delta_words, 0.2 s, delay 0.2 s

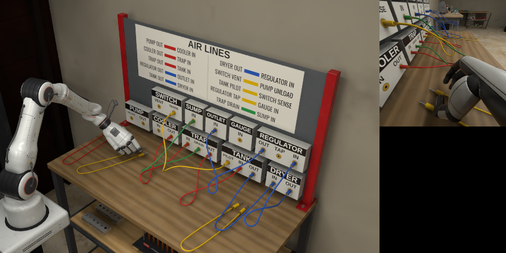R -263 1197 1717, 43 84 34, 60 1 -80, 22, tips 24 36 155, 24 98 157, 9 61 106, -14 57 94, -30 56 85. Base. Camera 1251, 0 53 85, 100 0 0

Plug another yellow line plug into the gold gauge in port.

R left 2 down 14 tipaway 0 close 1t500501500i500500500m500500500r500500499l500499500 B500500500
